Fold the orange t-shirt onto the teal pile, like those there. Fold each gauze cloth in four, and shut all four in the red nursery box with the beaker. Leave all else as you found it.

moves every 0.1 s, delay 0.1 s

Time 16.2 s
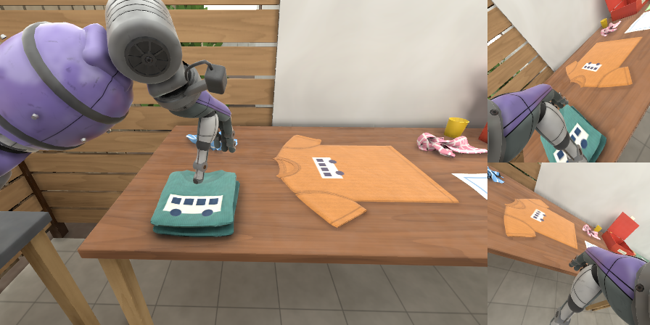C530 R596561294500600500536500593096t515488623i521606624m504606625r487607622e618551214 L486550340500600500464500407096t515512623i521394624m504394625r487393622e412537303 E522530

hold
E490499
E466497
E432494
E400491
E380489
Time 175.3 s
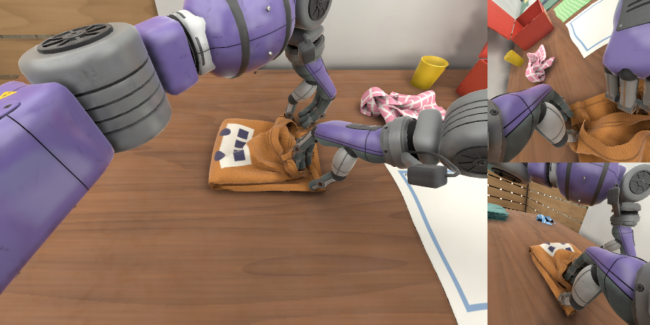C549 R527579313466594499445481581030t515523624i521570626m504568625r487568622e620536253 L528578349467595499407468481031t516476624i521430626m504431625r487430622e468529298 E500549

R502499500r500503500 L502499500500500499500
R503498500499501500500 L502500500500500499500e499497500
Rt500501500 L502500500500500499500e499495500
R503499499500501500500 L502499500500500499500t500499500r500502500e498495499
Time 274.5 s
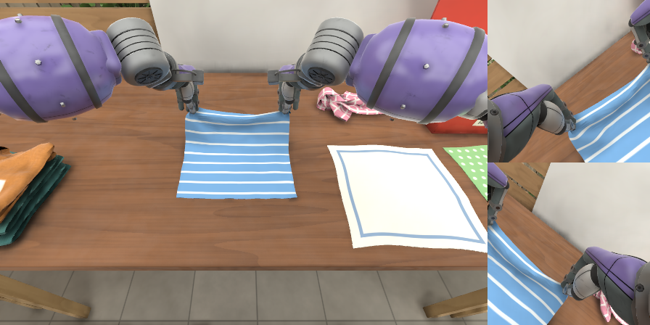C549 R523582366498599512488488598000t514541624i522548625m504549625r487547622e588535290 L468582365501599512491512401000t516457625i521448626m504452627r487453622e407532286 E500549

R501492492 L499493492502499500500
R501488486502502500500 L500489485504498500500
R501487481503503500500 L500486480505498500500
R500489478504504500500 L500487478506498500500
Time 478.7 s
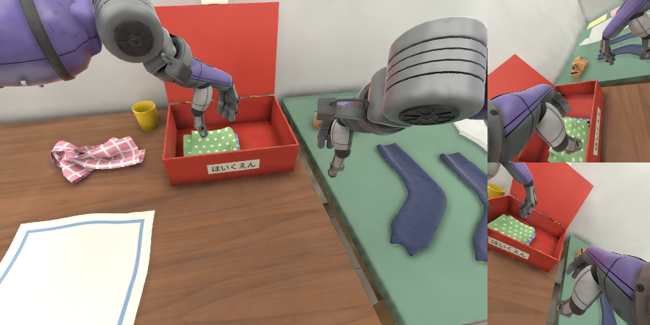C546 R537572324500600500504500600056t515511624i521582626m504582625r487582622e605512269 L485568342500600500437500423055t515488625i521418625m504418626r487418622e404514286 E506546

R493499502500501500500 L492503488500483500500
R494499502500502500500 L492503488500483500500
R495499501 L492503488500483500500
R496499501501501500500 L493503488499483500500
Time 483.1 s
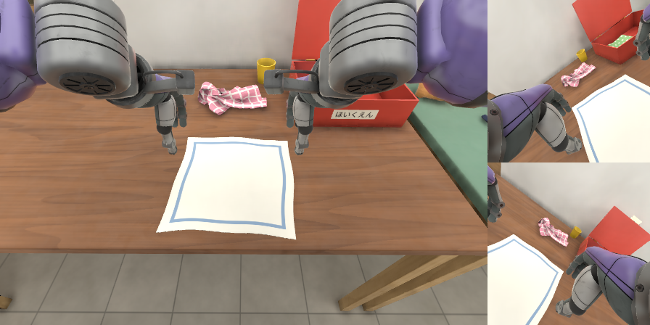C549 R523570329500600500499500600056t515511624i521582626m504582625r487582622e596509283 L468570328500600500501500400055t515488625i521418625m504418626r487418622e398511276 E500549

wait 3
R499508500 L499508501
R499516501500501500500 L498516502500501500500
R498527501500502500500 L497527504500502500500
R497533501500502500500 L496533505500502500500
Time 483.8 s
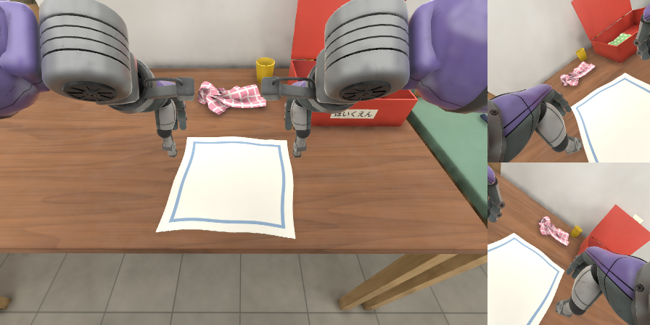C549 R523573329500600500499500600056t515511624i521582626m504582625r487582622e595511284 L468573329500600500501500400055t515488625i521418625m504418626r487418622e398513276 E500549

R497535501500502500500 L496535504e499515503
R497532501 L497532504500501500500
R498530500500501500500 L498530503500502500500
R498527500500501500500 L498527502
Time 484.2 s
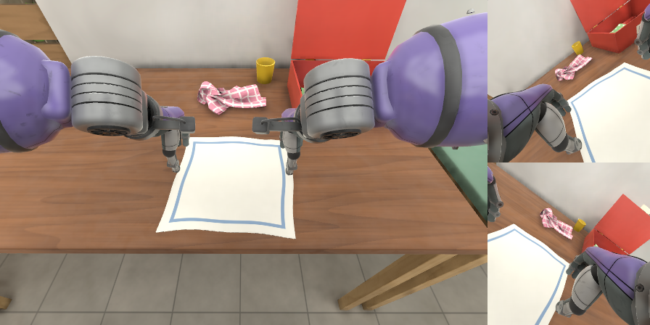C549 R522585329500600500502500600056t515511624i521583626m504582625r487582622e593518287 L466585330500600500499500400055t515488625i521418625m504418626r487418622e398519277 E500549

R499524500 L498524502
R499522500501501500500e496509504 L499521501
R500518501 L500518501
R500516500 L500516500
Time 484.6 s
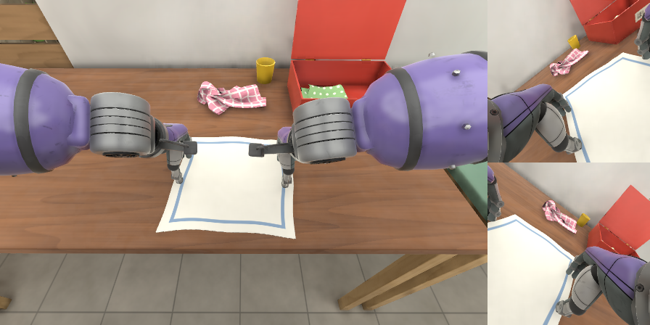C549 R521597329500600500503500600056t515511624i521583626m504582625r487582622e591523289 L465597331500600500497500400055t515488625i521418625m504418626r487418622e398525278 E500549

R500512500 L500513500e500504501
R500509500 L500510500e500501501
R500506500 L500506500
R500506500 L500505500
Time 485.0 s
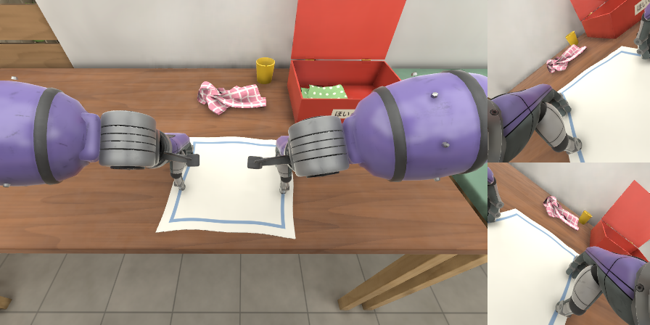C549 R521602329500600501503499600056t515511624i521583626m504582625r487582622e589526290 L465602331500600500497500400055t515488625i521418625m504418626r487418622e399528279 E500549

hold
R500503500
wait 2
Rt500507500i500495500m500495500r500495500 Lt500494500i500505500m500505500r500505500
hold
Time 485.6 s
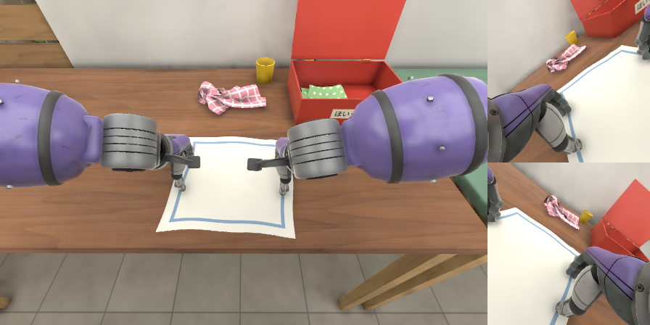C549 R521603330500600501503499600056t515511624i521582626m504582625r487582622e589527290 L465603332500600501497501400055t515489624i521418625m504418625r487418622e399528279 E500549

Ri500495500r500495500 Li500505500r500505500
Ri500495500m500495500r500495500 Lt500495500i500505500m500505500r500505500
Rt501505500i500494500m500495500r500495500 Li500505500m500505500r500505500
Ri500494500m500495500r500495500 Lt500496500i500505500m500505500r500505500
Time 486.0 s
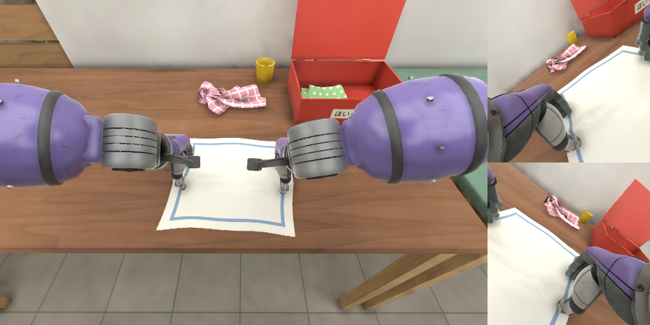C549 R521603329500600501503499600047t514515624i521577626m504577625r487577622e589527290 L465603331500600500497500400047t515485625i521424625m504423625r487423622e399528280 E500549

Rt501505500i500494500m500495500r500494500 Lt500495500i500504500m500505500r500505500
Ri500494500m500495500r500494500 Lt500495500i500504500m500504500r500505500
Rt501505500i500494499m500495500r500494500 Lt500495500i500504500m500504500r500505500
Rt500505500i500493499m500495500r500494500 L499504500t500494499i500504500m500504500r500505500
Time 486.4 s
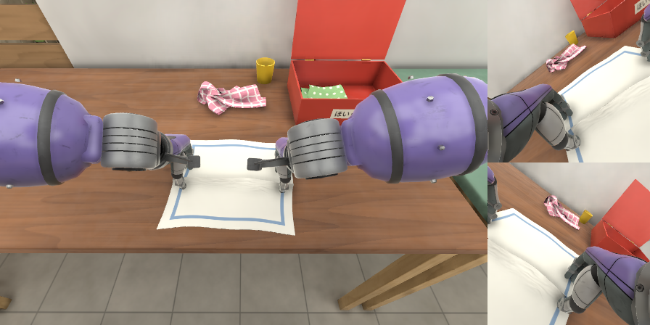C549 R521603330500600501503499600039t515517624i521571626m504571625r487571622e589527290 L465603331500600500497500400039t515483625i521428625m504428625r487429622e399528280 E500549

Rt500505500i500494500m500495500r500494500 Lt500494499i500504500m500504500r500505500
Rt500506500m500495500r500494500 Lt501494500i500504500m500504500r500505500
Ri500496500m500495500r500494500 Lt500495500i500504500m500504500r500505500
R501503500500500500500t501506500i500494500m500495500r500494500 Lt500496500i500505500m500504500r500505500
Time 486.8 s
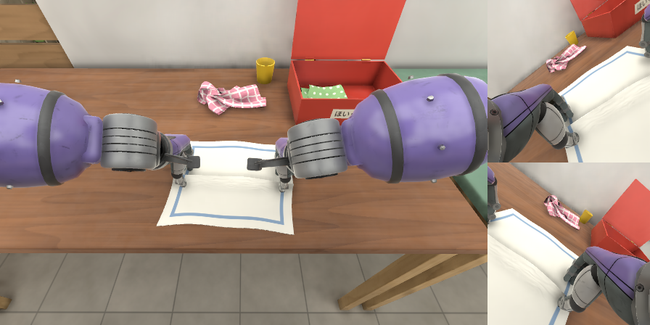C549 R521603329500600500503500600029t514519624i521563626m504565625r487562622e589527290 L465603332500600501497501400029t515477624i521433625m504434625r487436622e399528279 E500549

Rt501507500m500495500r500494500 Lt500495500i500505500m500504500r500505500
Ri500495500m500495500r500494500 Lt500495500i500505500m500504500r500506500
Rt500507500i500494500m500495500r500494500 Lt500495500i500505500m500504500r500506500
R501504501t500508500i500494500m500495500r500494500 Lt500494500i500505500m500504500r500506500
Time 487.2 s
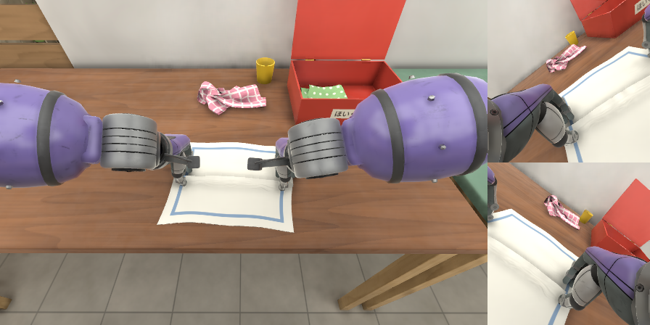C549 R521603329500600500503500600019t515524625i521558626m504559625r487555622e589527290 L465603331500600500497500400020t515474624i521439625m504438625r487442622e399528279 E500549

Rt500509500i500494500m500495500r500494499 Lt500494500i500505500m500504500r500506500
Rt500504499i500493499m500495500 Lt500494500i500506500m500505500r500506500
Ri500494498m500495500 L500504500t500493500i500506500r500505500
R501504501m500495500 Lt500493499i500507499m500505500
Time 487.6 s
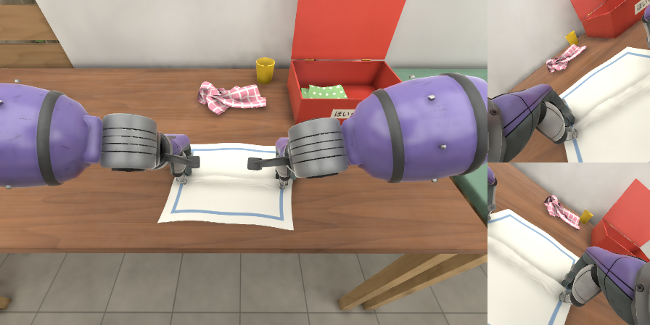C549 R521603329500600500503500600009t515528625i521552626m504553625r487549622e589527290 L465603332500600501497501400012t515470625i521443626m504443625r487449622e399528280 E500549

Rt500505500i500499500m500500499 Lt500493499i500507498m500505500
Rt501510498i500498499m500500499 Lt500493499i500507498m500505500
Rt501515497i499495499m500499499 Lt500498500m500505500
Rt501516496i499493498m500497499 Lt500497499i500501500m500501500
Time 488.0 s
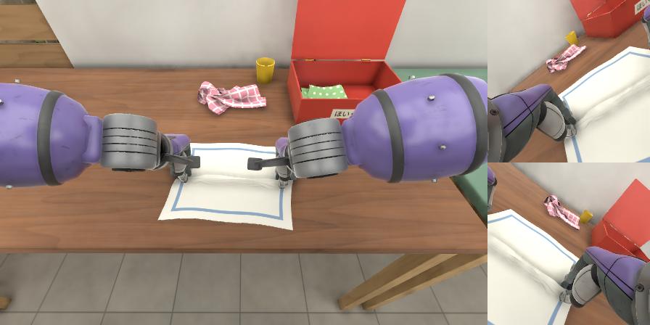C549 R521603329500600500503500600005t515528625i521548625m504550625r487547621e589527290 L466603331500600501497501400001t515465625i521450625m504448625r487453622e399528280 E500549

L499504500t501491498i499503499m500502499
Rt501514496m500497499 Lt501486496i499505498m501503498
Rt501515496i499493497m500496499 Lt502483495i499507497m501504498
hold
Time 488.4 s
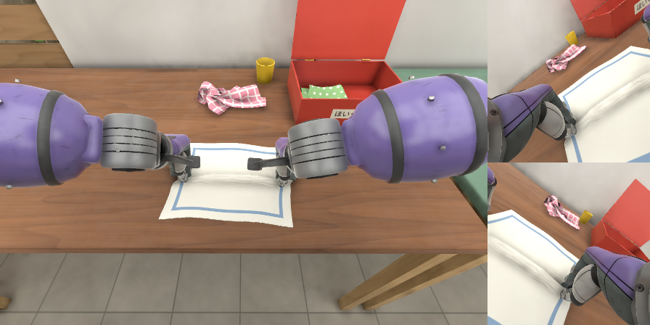C549 R521603330500600500503500600000t515533624i521547624m504549625r487547621e589527290 L466603331500600500497500400000t515463625i521451625m504450625r487453622e399528280 E500549

Ri499493497
Rt501516495
Rm501496498
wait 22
R501503500 L499503501
R501502500 L499502501
R501501500 L499501500
R501499500 L499499500
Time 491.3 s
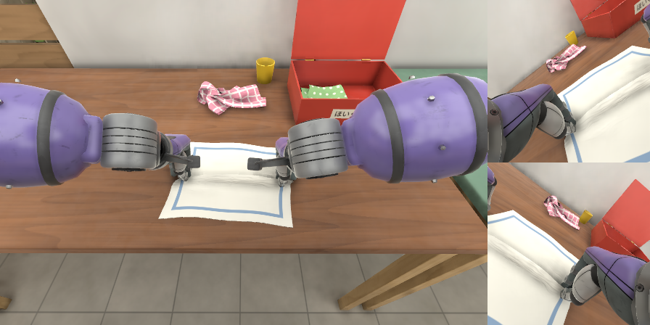C549 R521603329500600500503500600000t515533625i521547624m504548625r487547621e589527290 L466603331500600500497500400000t515460624i521452624m505451625r487453622e399528279 E500549

R501498500 L499498500
R501496500 L500496500
R500495500 L500495500
R500494500 L500494500t502489496
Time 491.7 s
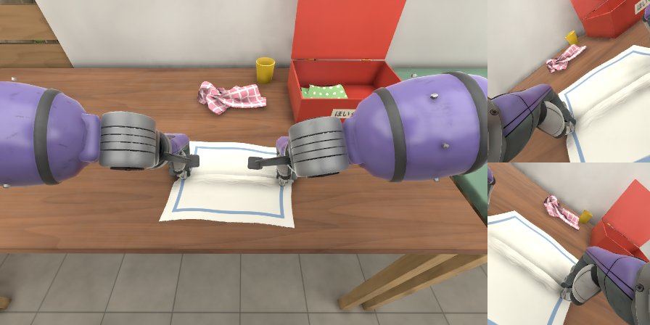C549 R521602329500600500503500600000t515533625i521547624m504548625r487547621e590526290 L465602331500600500497500400000t514459624i521451625m505452624r487453622e399527279 E500549

R500494500 L500494500
R500493500 L500493500
R500493500 L500492500
R500492500 L500492500
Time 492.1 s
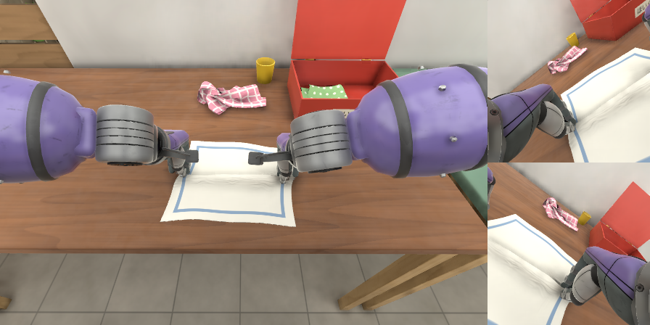C549 R521599329500600500503500600000t515533625i521547624m504548625r487547621e590525289 L465599331500600500497500400000t514459624i521451625m505452624r487453622e398526279 E500549

R500491500 L500492500r500497500
R500493500 L500494500
R500495500 L500495501t501497499i500502499m500499500
L500497501t501499499i500501499
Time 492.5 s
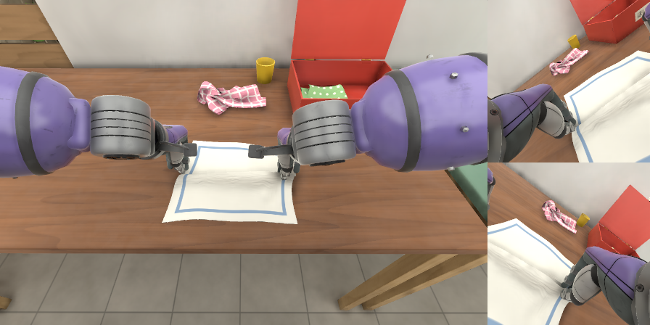C549 R521596329500600500503500600000t515533625i521547624m504548625r487547621e591523289 L465596331500600500497500400000t514459624i521451625m505452624r487451622e398525278 E500549

Li500501500
hold
hold
L501500500t501501500i500499500m499497501r500496500
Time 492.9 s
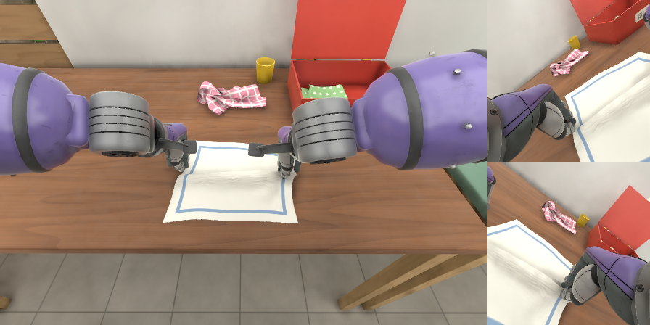C549 R521595329500600500503500600000t515533625i521547624m504548625r487547621e591523289 L465595331500600500497500400000t514460623i521450626m505451624r487450622e398524278 E500549

Lt500513501i501482503m499490501r500487501
L502500500t501526501i502472501m499473501r500476501
L503501500t501528500i500468500m500470500r500474500
L503501500t500520500i499482498
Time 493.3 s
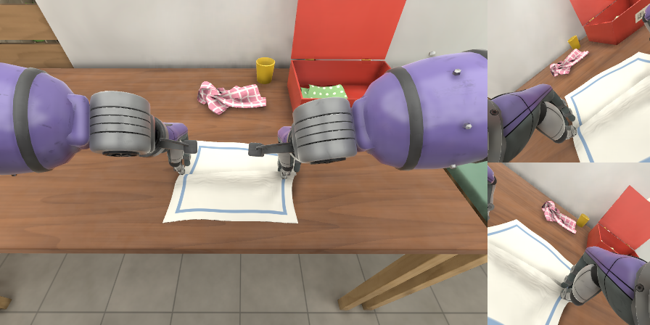C549 R521595329500600500503500600000t515533625i521547624m504548625r487547621e591523289 L466595331500600500497500400018t515471625i522436628m504440626r487438623e398525278 E500549

L503501501i499490498m501488499r500489499
L503501501t500503500m500495500r500493499
L503501500
L502501500
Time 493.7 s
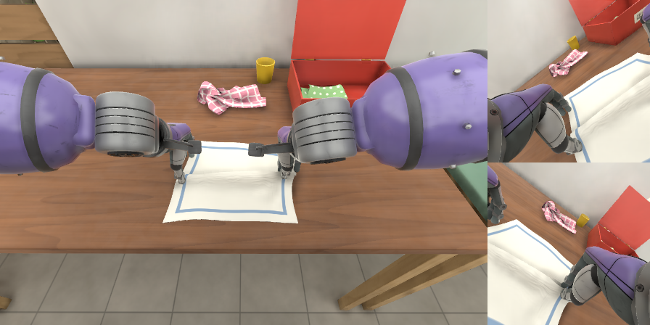C549 R521595329500600500503500600000t515533625i521547624m504548625r487547621e591523289 L467596332500600500497500400058t515491624i521417626m504417625r487419622e399525279 E500549

L502501500
L502501500
L502501500
L502502501e504497503
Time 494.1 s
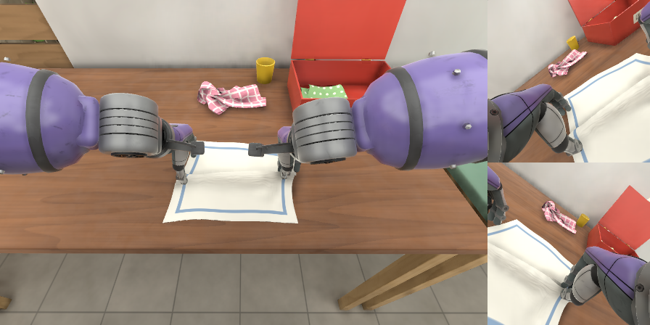C549 R521595329500600500503500600000t515533625i521547624m504548625r487547621e591523289 L468596332500600500497500400060t515491624i521415625m504416625r487415622e400525280 E500549

L502502501
L502501500
L502502499
L502502500
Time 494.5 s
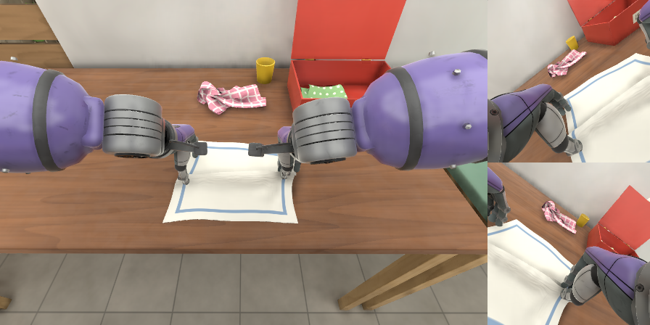C549 R521595329500600500503500600000t515533625i521547624m504548625r487547621e591523289 L469597332500600500497500400060t515491624i521415625m504416625r487415622e401524281 E500549

L501502500
L501503500499501500500
L501504500
L501505500
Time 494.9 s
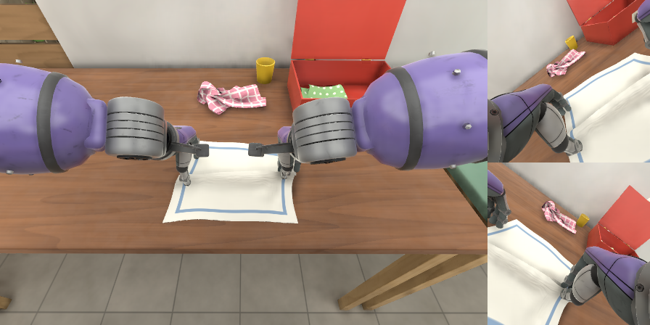C549 R521595329500600500503500600000t515533625i521547624m504548625r487547621e591523289 L469598332500600500497500400060t515491624i521415625m504416625r487415622e401525281 E500549

L501506500
L501506500
L501505500
L500505500
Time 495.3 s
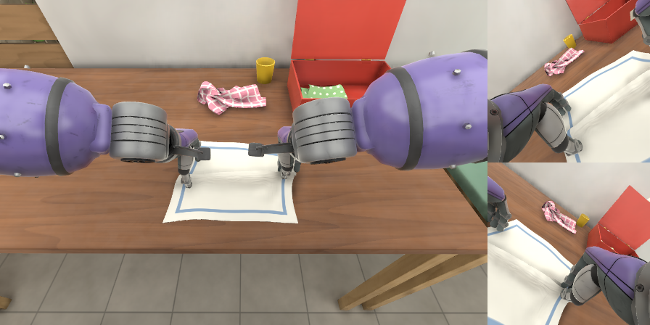C549 R521595329500600500503500600000t515533625i521547624m504548625r487547621e591523289 L470600332500600499496499400060t515491624i521415625m504416625r487415622e402526282 E500549

L500504500
L500504500
L500504500
L500505500
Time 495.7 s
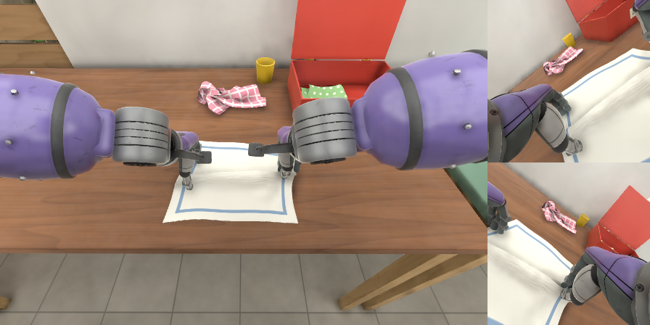C549 R521595329500600500503500600000t515533625i521547624m504548625r487547621e591523289 L470602332500600499496499400060t515491624i521415625m504416625r487415622e402527282 E500549

L500504500
L500503500
L500504500
hold
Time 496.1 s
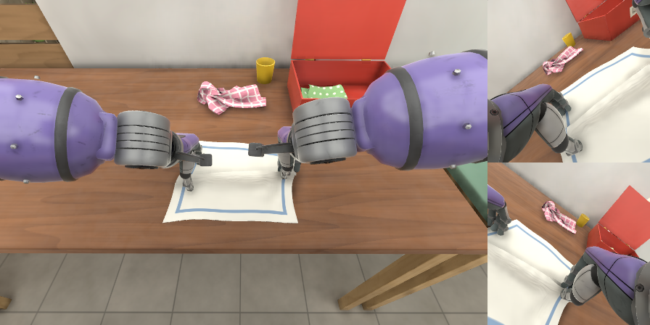C549 R521595329500600500503500600000t515533625i521547624m504548625r487547621e591523289 L470603332500600500496500400060t515491624i521415625m504416625r487415622e402528282 E500549

Lm501499501
hold
Lm501498501
Lt500496500i500503500m500502501r500503500
Lt500495500i500505500m500504501r500505500
Lt500495500i500505500r500505500
Lt500495500i500505500m500505500r500505500
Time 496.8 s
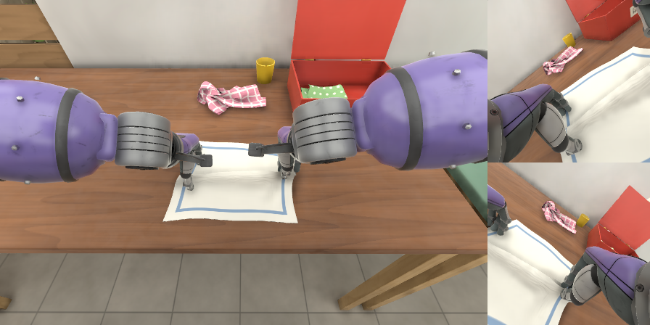C549 R521595329500600500503500600000t515533625i521547624m504548625r487547621e591523289 L470603332500600500496500400057t515489624i521417625m504417625r487416622e402528282 E500549

Lt500496500i500505500m500505500r500505500
Lt500496500i500505500m500505500r500505500
Lt500496500i500505500m500504500r500505500
Lt500496500i500505500m500504500r500505500
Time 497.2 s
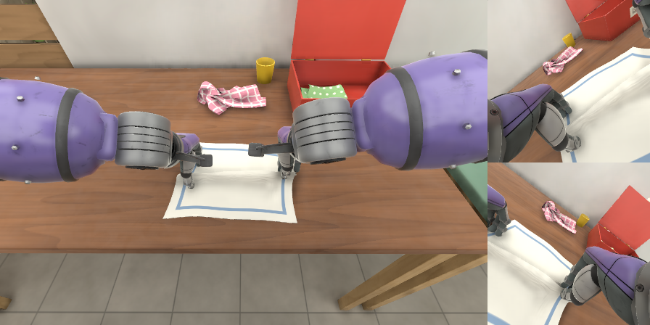C549 R521595329500600500503500600000t515533625i521547624m504548625r487547621e591523289 L470603332500600500496500400048t515485624i521422625m504422625r487423622e402528282 E500549

Lt500496500i500505500m500504500r500505500
Lt500496500i500505500m500504501r500505500
Lt500496500i500505500m500504501r500505500
Lt500495500i500505500m500504500r500505500
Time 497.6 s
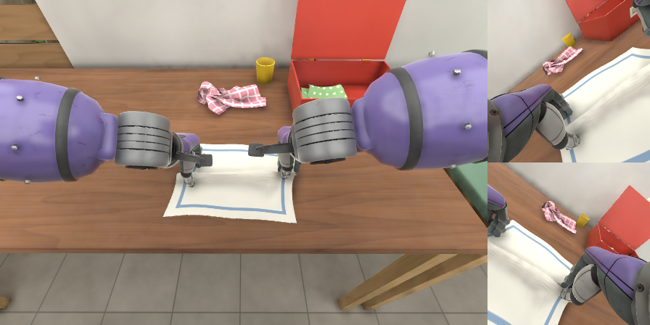C549 R521595329500600500503500600000t515533625i521547624m504548625r487547621e591523289 L470603332500600500496500400038t515481624i521426625m504427625r487430622e402528282 E500549

Lt500495500i500505500m500505500r500505500
Lt500495500i500505500m500505500r500505500
Lt500495500i500505500m500504500r500505500
Lt500495500i500505500m500504500r500505500
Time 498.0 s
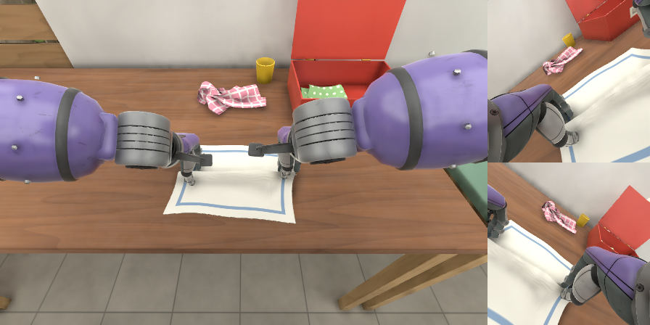C549 R521595329500600500503500600000t515533625i521547624m504548625r487547621e591523289 L470603332500600500496500400029t515476625i521431625m504433625r487436622e402528282 E500549

Lt500495500i500505500m500504500r500505500
Lt500494500i500505500m500504500r500505500
Lt500494500i500505500m500504500r500505500
Lt500494500i500506500m500505501r500505500
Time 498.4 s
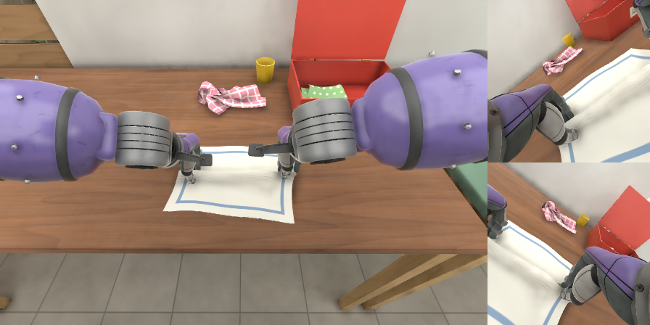C549 R521595329500600500503500600000t515533625i521547624m504548625r487547621e591523289 L470603332500600500496500400020t515472625i521436626m504437625r487441622e402528282 E500549

Lt500493499i500506499m500505500r500505500
L499504499t500492499i500507499m500505500r500505500
Lt500496499i500501499m500506499r500506500
Lr500505500
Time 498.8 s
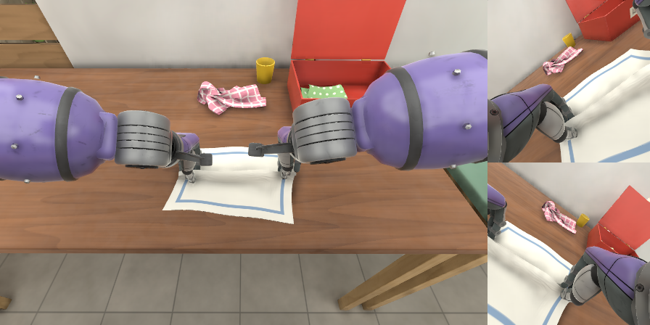C549 R521595329500600500503500600000t515533625i521547624m504548625r487547621e591523289 L470603332500600500496500400013t515469625i521440626m504442626r487448622e402528282 E500549

Lt501492498i499504499m500502499r500499500
Lt501487497i499507499m500502499
Lt502483495i499509498m500501499
Lm500502499
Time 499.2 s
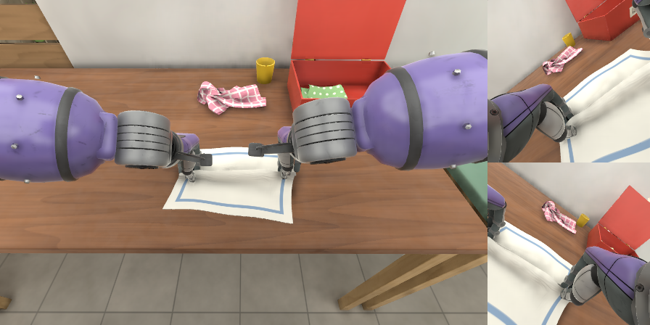C549 R521595329500600500503500600000t515533625i521547624m504548625r487547621e591523289 L470603332500600500496500400005t515464624i521442625m504445625r487450622e402528282 E500549

Lt501489496i500507498
hold
hold
Lm500503499
hold
hold
Lr500501500
hold
Lm501503499
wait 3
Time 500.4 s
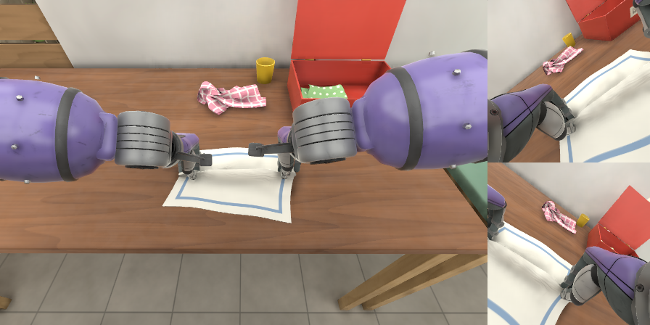C549 R521595329500600500503500600000t515533625i521547624m504548625r487547621e591523289 L470603332500600500496500400000t515460623i521444625m504446625r487449622e402528282 E500549

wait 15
L499502499
L499500499
L499498499
R500499500 L500496499500499500500
L500494500
R500499500 L500493500
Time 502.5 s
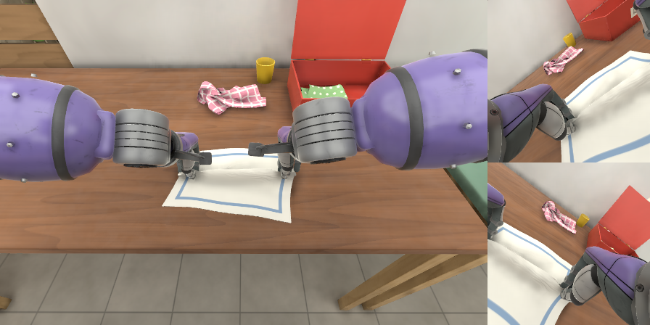C549 R521595329500600500503500600000t515533625i521547624m504548625r487547621e591523289 L470602332500600499497499400000t515460623i521445625m504445625r487449622e402528282 E500549

L500492500
R500499500 L500492500
R500499500 L499491500
R500498500 L499491500e499492499
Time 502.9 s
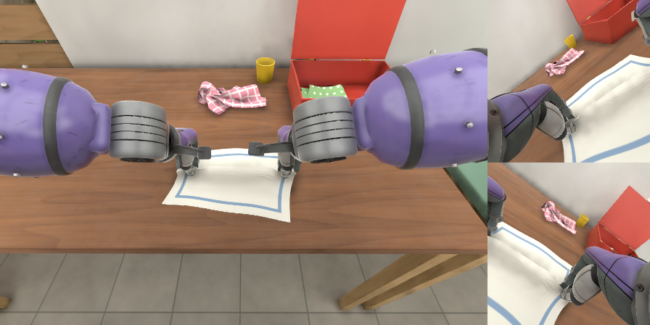C549 R521595329500600500503500600000t515533625i521547624m504548625r487547621e591522289 L470599332500600499497499400000t515460623i521445625m504445625r487449622e401527282 E500549

R500498500 L500490500501500500500
R500497500 L501490500
R500495500 L500489500
R500492500 L499487500
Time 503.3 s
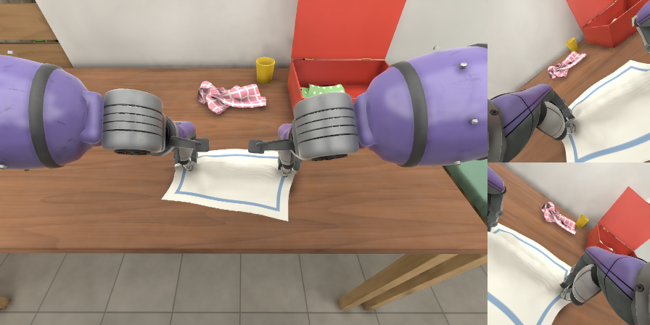C549 R521593329500600500503500600000t515533625i521547624m504548625r487547621e591522289 L470594332500600500497500400000t515460623i521445625m504445625r487449622e401524281 E500549

R500489500 L499486499
R500486500 L499484499
R500484500 L499484499
R500482500500499500500 L499483499
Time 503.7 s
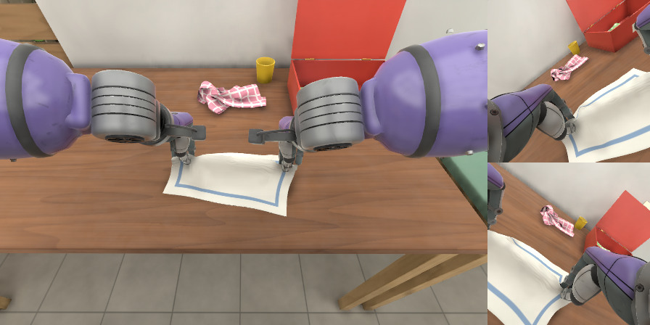C549 R521589329500600500503500600000t515533625i521547624m504548625r487547621e591520288 L469589331500600500497500400000t515460623i521445625m504445625r487449622e400521280 E500549

R500482500 L500483498499499500500e499488497
R500482500 L500483498
R500483500 L499484498500499500500
R500483500500499500500 L499485497
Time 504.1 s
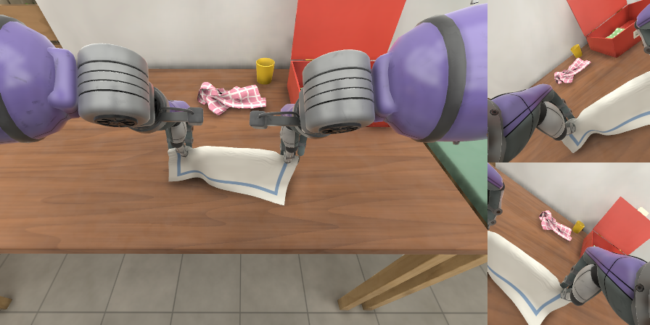C549 R521582329500600500502500600000t515533625i521547624m504548625r487547621e592516287 L469582331500600500498500400000t515460623i521445625m504445625r487449622e399517279 E500549

R500483499500498500500 L499484496500499500500
R500484496 L500484494500499500500
R500484495500498500500 L500483493500498500500
R500485493e502489495 L500485491500498500500
